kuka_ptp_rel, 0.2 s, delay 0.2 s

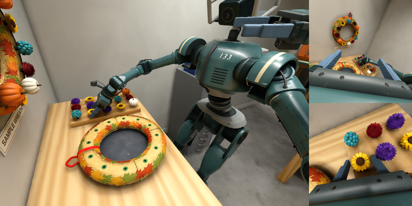R joints 58 41 -66 87 -149 66 60, 637 -262 26, 65 -13 -74, -19 -98 0, 64. L joints 53 50 25 140 -82 86 33, 309 218 471, 71 -70 -7, -70 -71 12, 110. Torso joints 413. Base. Camera 649 443 473, -42 -75 -51, -89 46 5

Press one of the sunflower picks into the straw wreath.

R: PTP_REL {A1 -0.05, A2 -0.03, A3 0.00, A4 0.01, A5 -0.29, A6 -0.13, A7 0.16}
R: GRIP(43.7)
